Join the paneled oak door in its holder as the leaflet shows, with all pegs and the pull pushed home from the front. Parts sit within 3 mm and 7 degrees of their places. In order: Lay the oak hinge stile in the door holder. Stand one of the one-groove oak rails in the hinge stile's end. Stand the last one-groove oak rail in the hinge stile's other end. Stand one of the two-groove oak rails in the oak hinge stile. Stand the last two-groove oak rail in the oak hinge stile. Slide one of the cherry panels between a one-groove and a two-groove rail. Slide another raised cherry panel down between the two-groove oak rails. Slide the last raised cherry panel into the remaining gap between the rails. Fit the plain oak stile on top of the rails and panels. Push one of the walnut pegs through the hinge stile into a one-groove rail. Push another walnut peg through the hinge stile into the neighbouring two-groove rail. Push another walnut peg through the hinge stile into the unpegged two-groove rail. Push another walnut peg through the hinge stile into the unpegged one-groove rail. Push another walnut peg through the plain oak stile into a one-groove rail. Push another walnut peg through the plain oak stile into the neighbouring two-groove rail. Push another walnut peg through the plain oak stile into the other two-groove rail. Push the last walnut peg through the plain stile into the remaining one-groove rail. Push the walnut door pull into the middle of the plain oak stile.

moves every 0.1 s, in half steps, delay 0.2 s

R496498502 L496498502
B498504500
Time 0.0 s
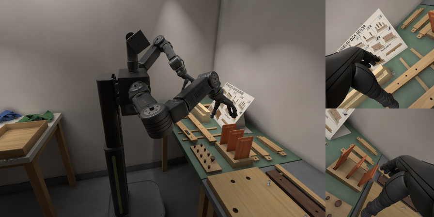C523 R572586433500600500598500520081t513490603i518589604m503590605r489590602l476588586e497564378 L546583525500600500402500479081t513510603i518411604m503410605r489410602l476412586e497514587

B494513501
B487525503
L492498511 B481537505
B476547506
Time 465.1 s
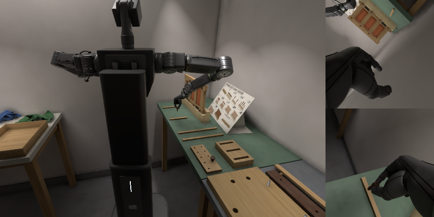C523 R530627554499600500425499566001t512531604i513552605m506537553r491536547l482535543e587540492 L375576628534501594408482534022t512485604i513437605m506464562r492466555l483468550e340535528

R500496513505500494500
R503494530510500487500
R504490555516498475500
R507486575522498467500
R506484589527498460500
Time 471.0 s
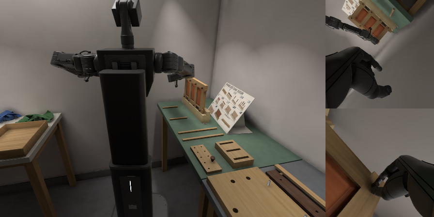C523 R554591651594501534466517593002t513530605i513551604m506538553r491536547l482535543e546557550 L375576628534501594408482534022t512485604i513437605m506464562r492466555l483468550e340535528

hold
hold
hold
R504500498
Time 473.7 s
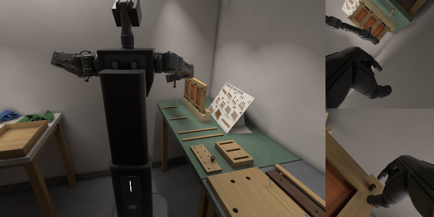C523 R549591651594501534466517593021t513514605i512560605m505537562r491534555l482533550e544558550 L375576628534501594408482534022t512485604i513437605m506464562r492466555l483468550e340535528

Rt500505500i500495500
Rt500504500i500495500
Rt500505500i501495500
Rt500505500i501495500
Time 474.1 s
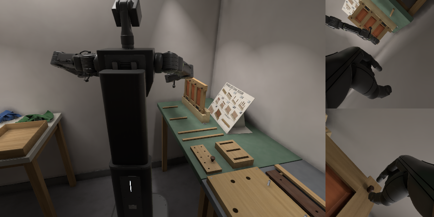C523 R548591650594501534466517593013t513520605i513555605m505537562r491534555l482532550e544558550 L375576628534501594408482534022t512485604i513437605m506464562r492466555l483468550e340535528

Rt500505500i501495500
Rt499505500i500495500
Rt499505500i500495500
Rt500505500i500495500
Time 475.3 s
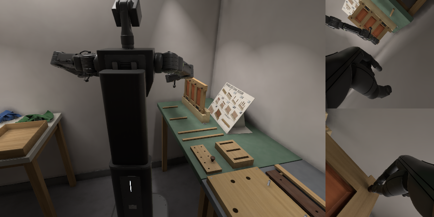C523 R550591651594501534466517593000t513534605i514543605m505537562r491534555l482533550e544558550 L375576628534501594408482534022t512485604i513437605m506464562r492466555l483468550e340535528

Ri501495498l500500498
Rm500500498r500500498l500500498
R504500498
Rm500500499r500501499
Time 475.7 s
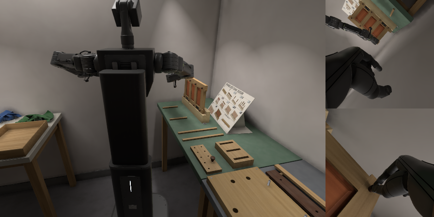C523 R551591651594501534466517593000t513534605i515542605m505537558r491534552l482533547e545558550 L375576628534501594408482534022t512485604i513437605m506464562r492466555l483468550e340535528

Rm500500499
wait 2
R498498496t500504498i500496499
R496498495e494494505
R486496492
R476492489
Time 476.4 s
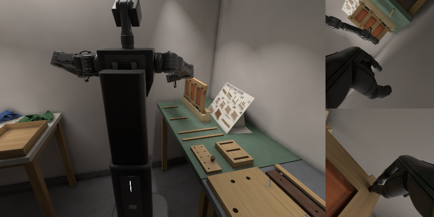C523 R550591651594501534466517593000t512534604i514543605m505537557r492535551l482533547e544558550 L375576628534501594408482534022t512485604i513437605m506464562r492466555l483468550e340535528

R470472483
R471448479t501504499
R480416473
R493392470
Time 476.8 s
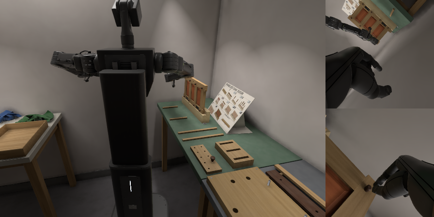C523 R546588649594501535466517592000t512533604i514542605m505537557r492535551l482533547e546556550 L375576628534501594408482534022t512485604i513437605m506464562r492466555l483468550e340535528

R498378469i501497499e543442489
R501376468
R500392473
R501414478
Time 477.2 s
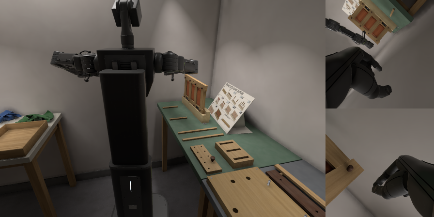C523 R545570645594501535466517592000t512533604i515541605m505537557r492535551l482533547e553547548 L375576628535501594408482534022t512485604i513437605m506464562r492466555l483468550e340535528

R502446487t500504498
R503470492i500498499
hold
hold
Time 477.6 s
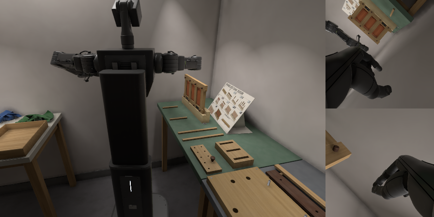C523 R545559642594501534466517592000t512532604i515541605m505537557r492535551l482533547e556543547 L375576628534501594408482534022t512485604i513437605m506464562r492466555l483468550e340535528

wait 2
Rt501504498i501500499
B499500499
B497500492
B494501481
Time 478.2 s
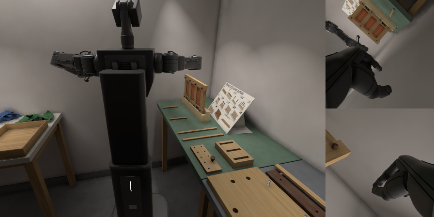C523 R545559642594501534466517593000t512531604i515540604m505537557r492535551l482533547e556542547 L375576628535501594408482534022t512485604i513437605m506464562r492466555l483468550e340535528

Ri500501500 B489502468
R505498494500500500500i500501500 B485503457
Rt500504499 B482503448
B479504439
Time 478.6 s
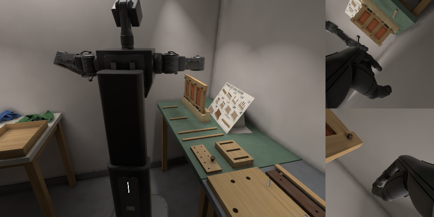C523 R558559631597501526474517595000t512531604i516540604m505537557r492535551l482533547e562542534 L388576630542501591411482542022t512485604i513437605m506464562r492466555l483468550e344535533

B476504432
Ri500501500 B474505426
Ri500501500 B473506422
Ri500501500 B472506419
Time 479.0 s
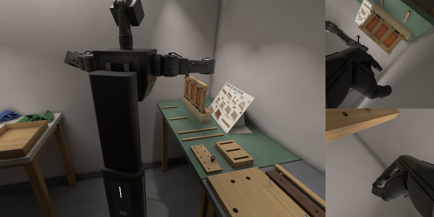C523 R585559598600501507493517598000t512531604i516540604m505537557r492535551l482533547e570542503 L418576631559501581421482558022t512485604i513437605m506464562r492466555l483468550e357535544

Ri500501500 B472506419
R498498496i500501500 B473506421
Ri500501500 B474505424
Ri500501500 B475505428
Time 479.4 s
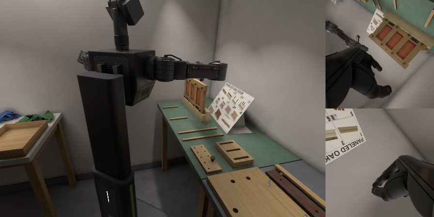C523 R609559553599501483516517597000t512531604i516540604m505537557r492535551l482533547e572542464 L454576624576501565437482575022t512485604i513437605m506464562r492466555l483468550e374535554

Ri500501500 B477504435
Ri500501500 B480504443
Ri500501500 B484503453
Ri500501500 B487502463
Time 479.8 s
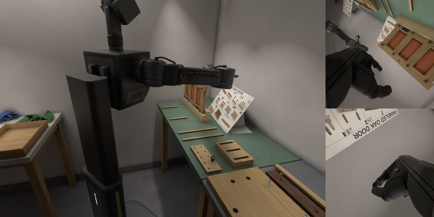C523 R620559512594501465535517592000t512531604i516540604m505537557r492535551l482533547e566543433 L482576612587501549452482586022t512485604i513437605m506464562r492466555l483468550e390535559

Ri500501500 B491501474
Ri500501500 B495501486
Ri500501500
Ri500501500
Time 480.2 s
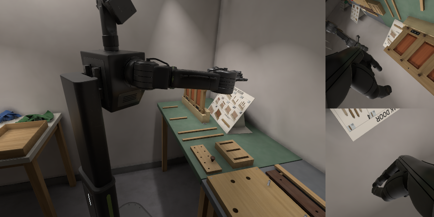C523 R622559494590501457542517589000t512531604i516540604m505537557r492535551l482533547e562543420 L493576605591501541460482590022t512485604i513437605m506464562r492466555l483468550e397535561

Ri500501500
Ri500501500
Ri500501500
Ri500501500
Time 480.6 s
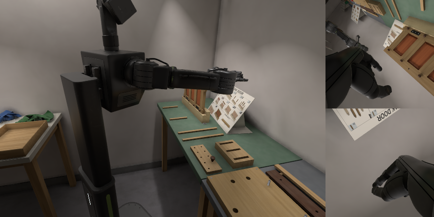C523 R622559495590501457542517589000t512531604i516540604m505537557r492535551l482533547e562543420 L493576606591501541459482590022t512485604i513437605m506464562r492466555l483468550e397535561

Ri500501500
hold
hold
R497514490499498504500t500502499i500503500
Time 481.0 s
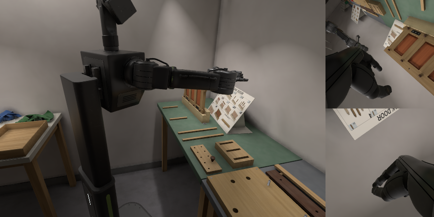C523 R622559495590501457542517589000t512531604i516540604m505537557r492535551l482533547e562542420 L493576605591501541459482590022t512485604i513437605m506464562r492466555l483468550e397535561

R493534482499496512500t500493500i499513502m500500502r500500501l500500501
R489566467497494525500t500483500i499524503m500500504r500499503l500499502
R485594456495490536500t500481500i498526501m500500505
R484610448496490542500t500486500i498520499r500499503l501499502
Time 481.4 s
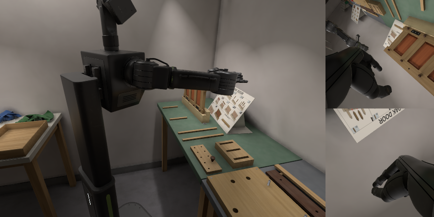C523 R621564493591505459539520590004t512525604i515548607m505537559r492534552l482533547e562544417 L492576606591501541459482590022t512485604i513437605m506464562r492466555l483468550e397535561

R484618448497488545500t500494500r500500502
R483620445495488546500i499503498l500500501e497516450
R481620446497488548500l500501501e496514452
R473614443497490548500t500501501e496508452
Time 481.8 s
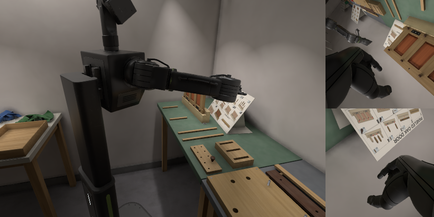C523 R619583486590526464527531591027t512512604i513567606m505537562r492534555l482532550e562548408 L493576605591501541459482590022t512485604i513437605m506464562r492466555l483468550e397535561

R464606441503492547500
R452600437504492548500i500499500
R443596433509494549500
R440592433509496549500t501501500
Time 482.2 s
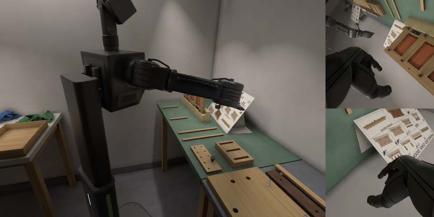C523 R612604475580551470511537592026t512513605i513566605m505537562r492534556l482533550e561549399 L493576606591501541459482590022t512485604i513437605m506464562r492466555l483468550e397535561

R440588433510498547500
R439582432511500548500
R434576431513500547500t500501500
R431564431515504546500
